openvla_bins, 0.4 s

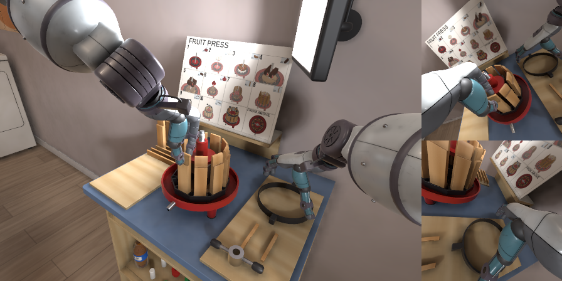R 216 153 679, -5 88 47, -34 -45 82, 119, tips 22 -38 136, 30 153 137, 6 153 138. L -65 33 583, -2 85 52, -43 46 -78, 6, tips 21 -39 153, 24 -77 155, 9 -55 89. Base. Camera 489, 5 -88 -47

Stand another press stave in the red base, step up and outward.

128 128 128 128 128 128 255 128 128 128 128 128 128 128 128 128 105 91 155 129 129 127 19 128 130 128 128 127 128 129 129 130 128 128 128
